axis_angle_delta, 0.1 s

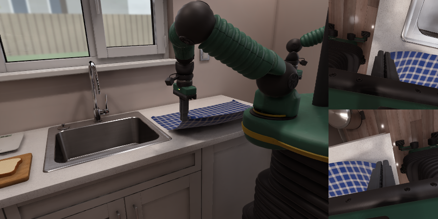R 373 -314 1033, 6 -1 -100, -100 0 -6, 3. L 375 333 1031, 7 0 -100, 100 0 7, 3. Base. Camera -354 761 1339, 87 -40 -30, -43 -90 -5

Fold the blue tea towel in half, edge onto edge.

right position: -0.9 0.0 5.1; rotation: 0.34 -0.94 -0.01 1.3; gripper: 0.4
left position: -1.0 -0.1 5.1; rotation: -0.13 -0.99 0.01 1.1; gripper: 0.4
base: 0.0 0.0 0.0
